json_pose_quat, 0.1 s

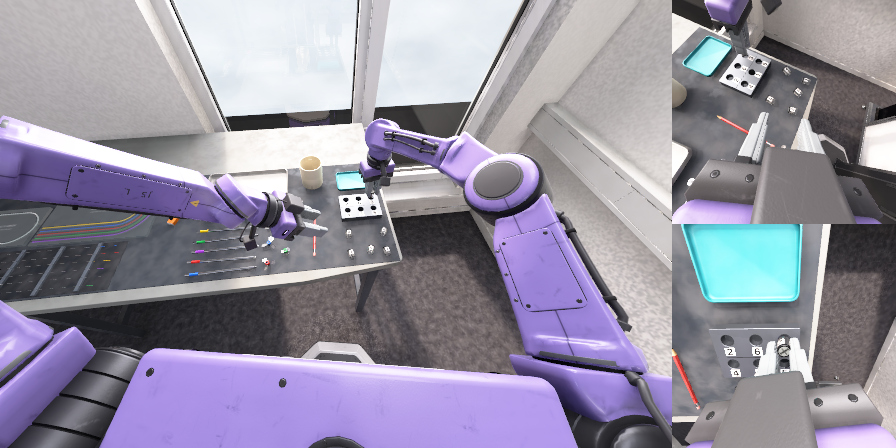R 639 -83 54, 0 0 -100, 34 -94 0, 18. L 418 70 172, 30 -64 -71, -90 -43 0, 42. Camera 121 5 620, 55 4 -83, 6 -100 0
{"right": {"position": [0.639, -0.083, 0.054], "rotation": [0.001, -0.985, -0.174, 0.001], "gripper": 0.018}, "left": {"position": [0.418, 0.070, 0.172], "rotation": [0.203, 0.780, -0.495, 0.324], "gripper": 0.042}}

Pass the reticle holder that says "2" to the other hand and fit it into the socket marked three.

{"right": {"position": [0.639, -0.083, 0.053], "gripper": 0.010}}
